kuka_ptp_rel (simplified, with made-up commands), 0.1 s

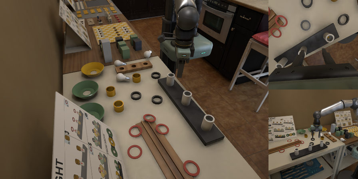R joints 57 31 35 89 -19 67 -84, 499 -294 980, -1 0 -100, -91 41 1, 56. Torso joints 454. Base. Camera 1051 -658 1424, -73 21 -65, 30 95 -3

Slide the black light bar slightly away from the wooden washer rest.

PTP_REL {A1 -2.44, A2 3.06, A3 -0.01, A4 -3.91, A5 -1.04, A6 0.87, A7 -0.73}
